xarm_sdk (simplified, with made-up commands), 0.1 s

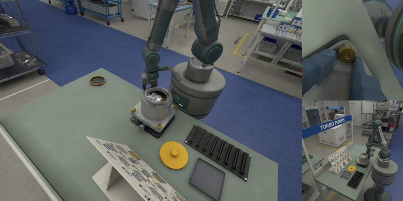R 312 -86 97, -14 11 -98, -81 56 18, 28. Base. Camera 783 331 647, -53 -49 -69, -74 67 10
arm.set_servo_cartesian([311.7, -86.3, 97.3, 169.8, 0.6, -124.8])
arm.set_gripper_position(260)
base.move(0.0, 0.0, 0.0)

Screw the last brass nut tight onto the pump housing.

arm.set_servo_cartesian([292.0, -105.3, 96.2, 169.7, 0.0, -124.6])
